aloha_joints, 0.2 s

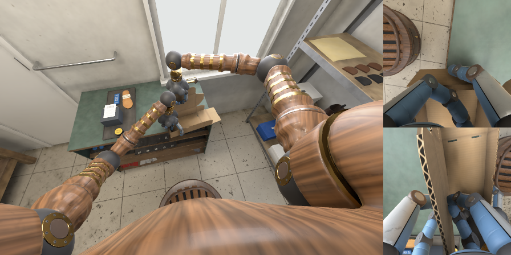R joints 31 79 -95 97 78 -87 -68, 678 -64 180, 0 0 -100, -71 70 0, 6, tips 0 -15 178, 11 0 178, 1 11 177, -10 -3 177. L joints 27 36 -76 100 32 -114 -72, 579 44 39, -2 15 -99, 61 78 11, 97, tips 0 16 181, -26 0 112, -2 -101 178, 3 -25 167. Torso joints 372. Base. Camera 102 -15 840, 48 -11 -87, -22 -98 0
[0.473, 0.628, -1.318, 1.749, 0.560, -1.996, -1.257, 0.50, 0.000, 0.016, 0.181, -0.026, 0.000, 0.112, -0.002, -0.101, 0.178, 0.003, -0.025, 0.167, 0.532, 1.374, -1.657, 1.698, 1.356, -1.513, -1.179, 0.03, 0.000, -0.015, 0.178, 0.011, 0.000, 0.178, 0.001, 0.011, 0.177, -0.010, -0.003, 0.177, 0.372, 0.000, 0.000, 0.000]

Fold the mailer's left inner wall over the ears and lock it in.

[0.470, 0.629, -1.317, 1.752, 0.565, -1.994, -1.260, 0.42, 0.000, -0.006, 0.168, -0.026, 0.001, 0.113, -0.001, -0.097, 0.179, 0.002, -0.014, 0.167, 0.531, 1.368, -1.660, 1.696, 1.355, -1.508, -1.172, 0.00, 0.002, -0.005, 0.173, -0.002, 0.000, 0.170, -0.008, -0.002, 0.169, 0.002, 0.000, 0.170, 0.372, 0.000, 0.000, 0.000]
